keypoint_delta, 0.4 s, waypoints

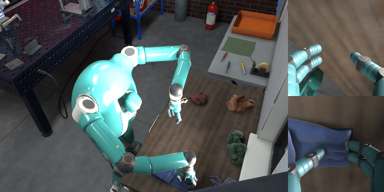R 167 1278 631, 1 100 0, 91 -1 -42, 39, tips 0 -29 145, 12 27 146, -12 28 147. L 133 1152 977, 0 100 0, 42 0 -91, 49, tips 0 34 145, 12 -33 147, -12 -33 147. Base. Camera 2078, -3 70 71, 100 4 0

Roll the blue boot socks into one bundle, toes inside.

R500502500515500493484501507t500512497i500491498m500489497 L500500500502500495498500503t500500500i500501500m500499500 B500500500
